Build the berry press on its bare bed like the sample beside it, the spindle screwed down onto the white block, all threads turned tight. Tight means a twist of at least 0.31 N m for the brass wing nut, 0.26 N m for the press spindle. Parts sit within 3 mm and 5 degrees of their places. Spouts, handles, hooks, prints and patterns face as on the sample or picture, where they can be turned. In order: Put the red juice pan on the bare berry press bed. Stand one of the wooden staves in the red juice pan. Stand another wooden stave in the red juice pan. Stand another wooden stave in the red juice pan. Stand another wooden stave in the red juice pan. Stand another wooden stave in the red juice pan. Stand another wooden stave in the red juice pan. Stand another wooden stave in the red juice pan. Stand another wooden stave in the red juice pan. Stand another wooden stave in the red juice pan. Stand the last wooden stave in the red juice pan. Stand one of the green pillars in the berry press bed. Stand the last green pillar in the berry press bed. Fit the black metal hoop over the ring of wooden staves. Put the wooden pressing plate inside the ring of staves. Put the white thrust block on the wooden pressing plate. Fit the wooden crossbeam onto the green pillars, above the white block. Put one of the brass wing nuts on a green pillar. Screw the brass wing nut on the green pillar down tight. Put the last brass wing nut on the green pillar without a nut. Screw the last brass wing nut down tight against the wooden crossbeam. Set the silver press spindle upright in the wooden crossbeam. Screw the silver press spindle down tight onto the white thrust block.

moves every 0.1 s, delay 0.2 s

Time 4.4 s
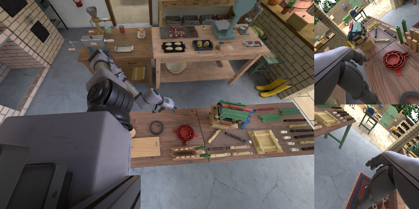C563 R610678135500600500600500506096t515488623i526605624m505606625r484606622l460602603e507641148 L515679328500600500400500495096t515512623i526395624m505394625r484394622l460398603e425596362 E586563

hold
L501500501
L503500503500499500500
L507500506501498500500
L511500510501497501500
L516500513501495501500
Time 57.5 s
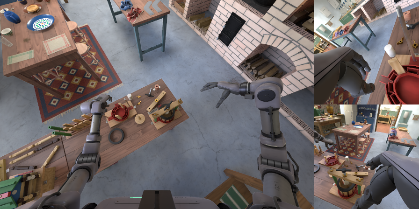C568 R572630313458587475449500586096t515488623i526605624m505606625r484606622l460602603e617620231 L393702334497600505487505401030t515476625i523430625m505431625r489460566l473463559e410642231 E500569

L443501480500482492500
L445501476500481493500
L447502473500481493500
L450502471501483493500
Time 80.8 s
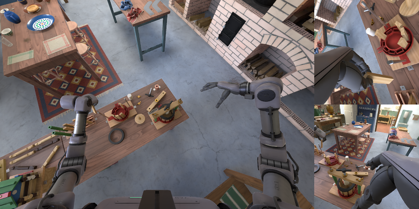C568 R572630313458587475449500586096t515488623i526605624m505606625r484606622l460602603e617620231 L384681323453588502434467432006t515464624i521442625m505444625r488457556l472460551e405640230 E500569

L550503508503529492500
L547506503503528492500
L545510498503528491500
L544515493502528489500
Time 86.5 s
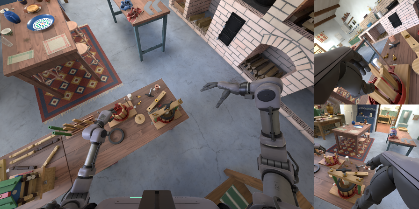C568 R572630313458587475449500586096t515488623i526605624m505606625r484606622l460602603e617620231 L412700306505594533481533408030t515476624i522431625m505431625r489460566l473462560e413644190 E500569

L489506487498471491500
L489506488498471491500
L490506488498471491500
L488505488498472491500
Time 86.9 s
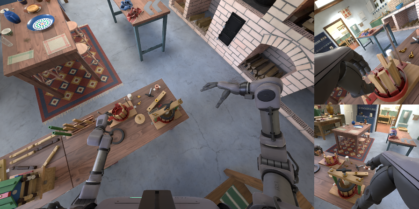C568 R572630313458587475449500586096t515488623i526605624m505606625r484606622l460602603e617620231 L407702300505594533527530408030t515476624i522431625m505431625r489460566l473462560e421645184 E500569

L489505489499474492500
L490504490499478493500
L493503492499484494500
L494502494500489496500
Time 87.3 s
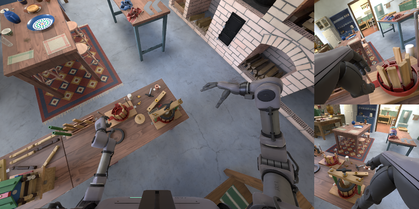C568 R572630313458587475449500586096t515488623i526605624m505606625r484606622l460602603e617620231 L403704296504595532562523425030t515476624i522431625m505431625r489460566l473462560e425646183 E500569

L497501496
L499501498
hold
hold
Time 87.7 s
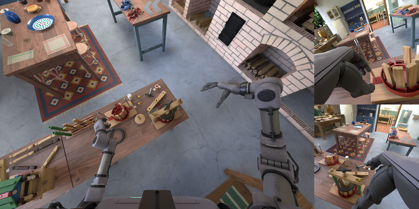C568 R572630313458587475449500586096t515488623i526605624m505606625r484606622l460602603e617620231 L401704294504594533570521431030t515476624i522431625m505431625r489460566l473462560e425646182 E500569

hold
B498506497
B495515493
B492526488
B489535484
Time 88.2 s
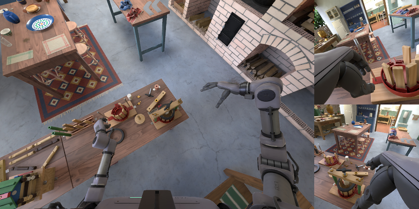C568 R571630312458587475449500586096t515488623i526605624m505606625r484606622l460602603e615620229 L400704294505594533569521431030t515476624i522431625m505431625r489460566l473462560e423646182 E500569

B486544480
B483552476
B481557473
B480561472
